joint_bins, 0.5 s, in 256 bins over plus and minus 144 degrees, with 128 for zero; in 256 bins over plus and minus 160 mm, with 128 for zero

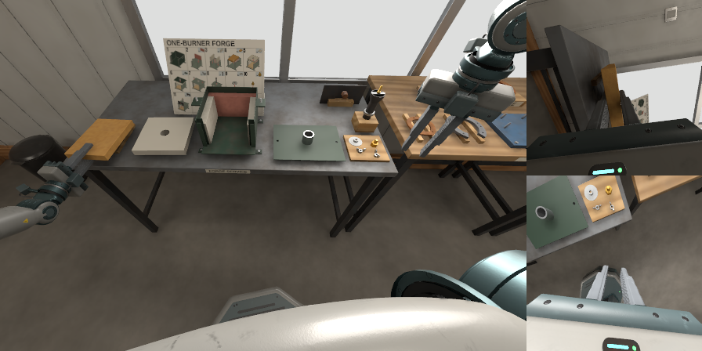R joints 139 82 -124 128 -77 97 87, 405 -445 988, 0 0 -100, -67 -74 0, 29. L joints 62 63 -105 75 -93 -39 90, 766 507 796, 96 -26 -5, 5 -1 100, 25. Torso joints 631. Base. Camera 128 -13 1348, 59 -11 -80, -19 -98 0

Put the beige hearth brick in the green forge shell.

128 128 128 128 128 128 128 59 127 130 130 135 133 129 120 0 128 128 128 128
